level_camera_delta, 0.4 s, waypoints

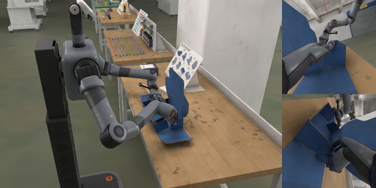R 190 859 1262, 47 87 14, -8 -11 99, 0, tips 16 40 106, 25 54 108, 6 45 63, -14 43 56. L 69 879 1488, -15 78 -61, -40 51 76, 47, tips 70 -87 86, 34 -146 93, 6 -157 97, -22 -148 93. Base. Camera 907, 0 46 89, 100 1 0

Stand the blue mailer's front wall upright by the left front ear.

R501508500499500501500t508518490i499479483m500500500r500499500 L516513504500500503499t499500501i500499499m500500500r500500500 B500500501
